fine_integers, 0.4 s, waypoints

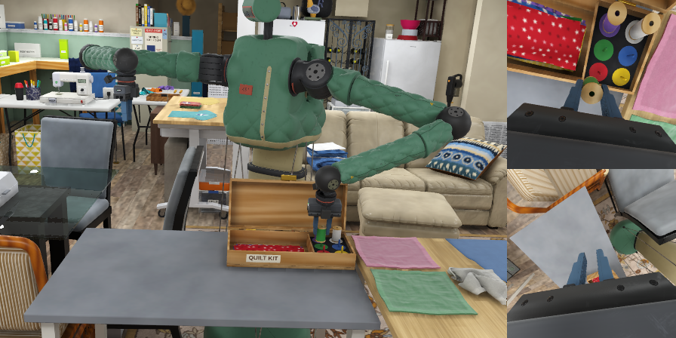R 556 -336 473, 0 0 -100, -98 -21 0, 20. L 441 412 142, -18 -9 -98, -45 89 0, 32. Base. Camera 2055 880 836, -87 -40 -28, -43 90 5
55631,-33591,47312,24415,-19760,38,1973,44150,41164,14222,6782,-28651,655,3211,0,0,0

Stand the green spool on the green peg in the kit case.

55660,-33564,47308,24464,-19718,24,1973,37635,39729,13722,6868,-28558,704,2831,1,4,7
